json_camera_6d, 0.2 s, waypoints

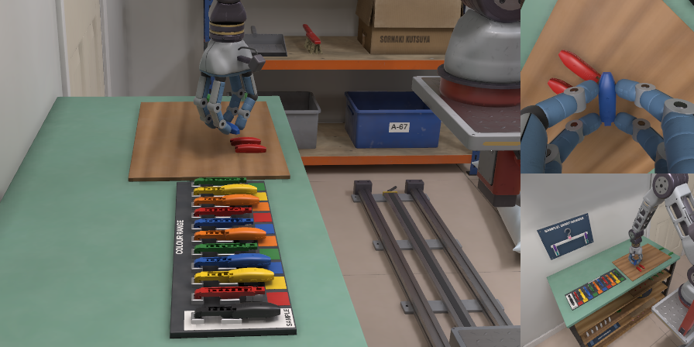R -60 -92 1389, -2 92 39, -72 25 -64, 14, tips 18 -15 146, 18 16 147, -18 15 146, -18 -14 146. Base. Camera 511, 2 -92 -38
{"arm": {"position": [-0.060, -0.092, 1.389], "rotation": [0.689, 0.295, -0.662, -0.724, 0.253, -0.642], "gripper": 0.014, "thumb": [0.018, -0.015, 0.146], "index": [0.018, 0.016, 0.147], "middle": [-0.018, 0.015, 0.146], "ring": [-0.018, -0.014, 0.146]}, "base": [0.000, 0.000, 0.000]}

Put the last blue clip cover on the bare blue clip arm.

{"arm": {"position": [-0.054, -0.071, 1.336], "rotation": [0.794, 0.251, -0.553, -0.607, 0.294, -0.738], "gripper": 0.000, "thumb": [0.018, -0.011, 0.145], "index": [0.018, 0.009, 0.144], "middle": [-0.018, 0.009, 0.144], "ring": [-0.018, -0.009, 0.144]}, "base": [0.000, -0.001, 0.000]}
